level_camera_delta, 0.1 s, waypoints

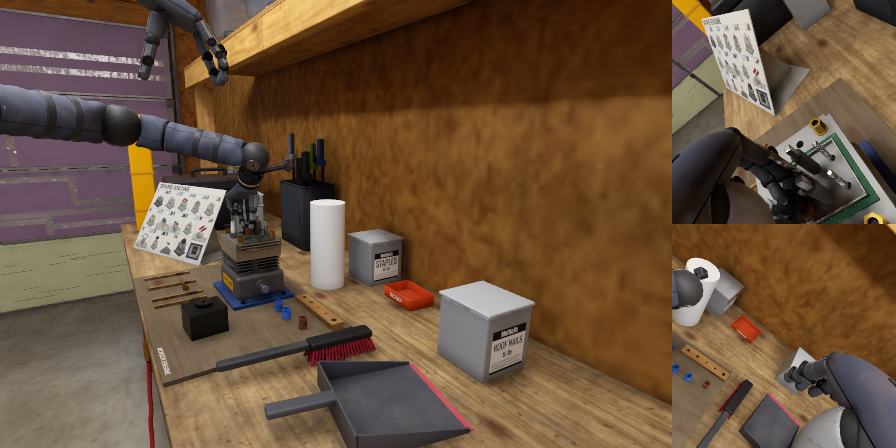R -256 -92 683, 0 100 0, 85 0 53, 96, tips 15 -12 123, 21 106 124, 4 106 125, -13 107 122, -28 104 102. L -248 255 1073, 0 100 0, 55 0 -83, 17, tips 15 -31 125, 24 -63 126, 6 -64 126, -10 -40 66, -22 -39 59. Base. Camera 482, 0 23 97, 100 -1 0

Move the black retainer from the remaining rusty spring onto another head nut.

R500500500 L501500500500501501483t501487495i498508497m500506497r500500500l501500499 B500500500
